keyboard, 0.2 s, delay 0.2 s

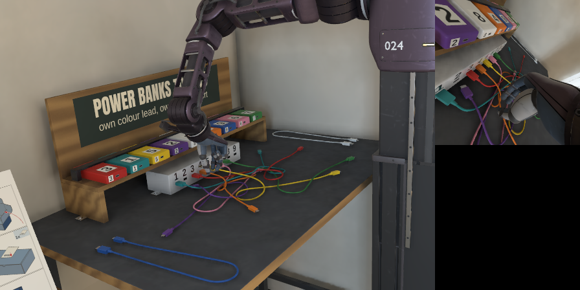R -51 408 1163, 0 100 0, 61 0 79, 14, tips 12 26 104, 20 52 105, 6 53 105, -9 34 55, -18 33 50. Base. Camera 1322, -2 29 96, 100 9 0

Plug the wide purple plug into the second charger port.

> a3 f2 s1 e2 z2 thumb 0 -1 0 index 0 1 0
